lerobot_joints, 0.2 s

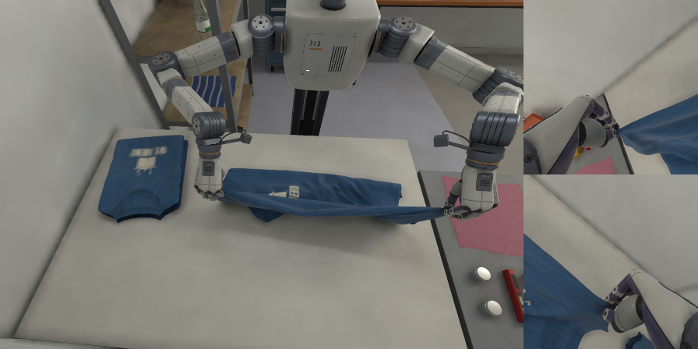R joints 72 66 -70 108 58 -67 45, 581 -321 936, 0 0 -100, 100 0 0, 0, tips 15 32 124, 21 47 124, 5 46 125, -12 47 122, -28 49 109. L joints 78 55 -64 96 62 -78 38, 632 299 1015, 0 0 -100, -100 0 0, 0, tips 15 -42 125, 22 -52 126, 4 -48 126, -12 -47 122, -28 -49 109. Torso joints 648. Base. Camera 950 -146 1641, -54 -6 -84, -8 100 -2
{"right_j1.pos": 71.5, "right_j2.pos": 65.9, "right_j3.pos": -70.4, "right_j4.pos": 107.8, "right_j5.pos": 58.4, "right_j6.pos": -66.9, "right_j7.pos": 44.5, "right_grip.pos": 0, "right_thumb_x.pos": 15.3, "right_thumb_y.pos": 31.6, "right_thumb_z.pos": 123.8, "right_index_x.pos": 21.1, "right_index_y.pos": 46.6, "right_index_z.pos": 124.4, "right_middle_x.pos": 4.7, "right_middle_y.pos": 46.4, "right_middle_z.pos": 125.3, "right_ring_x.pos": -12.5, "right_ring_y.pos": 47.0, "right_ring_z.pos": 121.9, "right_little_x.pos": -27.8, "right_little_y.pos": 48.9, "right_little_z.pos": 109.1, "left_j1.pos": 78.5, "left_j2.pos": 55.0, "left_j3.pos": -63.7, "left_j4.pos": 96.5, "left_j5.pos": 62.3, "left_j6.pos": -77.9, "left_j7.pos": 37.9, "left_grip.pos": 0, "left_thumb_x.pos": 15.0, "left_thumb_y.pos": -42.0, "left_thumb_z.pos": 124.9, "left_index_x.pos": 21.9, "left_index_y.pos": -52.3, "left_index_z.pos": 126.1, "left_middle_x.pos": 4.2, "left_middle_y.pos": -47.6, "left_middle_z.pos": 125.8, "left_ring_x.pos": -12.4, "left_ring_y.pos": -46.8, "left_ring_z.pos": 121.9, "left_little_x.pos": -28.1, "left_little_y.pos": -49.3, "left_little_z.pos": 109.2, "t1.pos": 648.3, "forward.pos": 0.0, "left.pos": 0.0, "turn_left.pos": 0.0}

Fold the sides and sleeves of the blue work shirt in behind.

{"right_j1.pos": 73.4, "right_j2.pos": 69.0, "right_j3.pos": -69.6, "right_j4.pos": 112.2, "right_j5.pos": 60.9, "right_j6.pos": -69.4, "right_j7.pos": 45.1, "right_grip.pos": 0, "right_thumb_x.pos": 20.2, "right_thumb_y.pos": 70.5, "right_thumb_z.pos": 105.0, "right_index_x.pos": 17.9, "right_index_y.pos": 25.6, "right_index_z.pos": 113.3, "right_middle_x.pos": 5.1, "right_middle_y.pos": 35.5, "right_middle_z.pos": 118.9, "right_ring_x.pos": -12.5, "right_ring_y.pos": 47.0, "right_ring_z.pos": 121.9, "right_little_x.pos": -27.6, "right_little_y.pos": 49.3, "right_little_z.pos": 109.1, "left_j1.pos": 80.2, "left_j2.pos": 57.8, "left_j3.pos": -61.9, "left_j4.pos": 101.7, "left_j5.pos": 64.8, "left_j6.pos": -81.8, "left_j7.pos": 39.4, "left_grip.pos": 0, "left_thumb_x.pos": 20.6, "left_thumb_y.pos": -82.6, "left_thumb_z.pos": 101.2, "left_index_x.pos": 18.5, "left_index_y.pos": -28.2, "left_index_z.pos": 114.1, "left_middle_x.pos": 4.9, "left_middle_y.pos": -35.5, "left_middle_z.pos": 118.2, "left_ring_x.pos": -12.4, "left_ring_y.pos": -46.8, "left_ring_z.pos": 121.9, "left_little_x.pos": -28.0, "left_little_y.pos": -49.3, "left_little_z.pos": 109.2, "t1.pos": 648.2, "forward.pos": 0.0, "left.pos": -0.2, "turn_left.pos": 0.0}
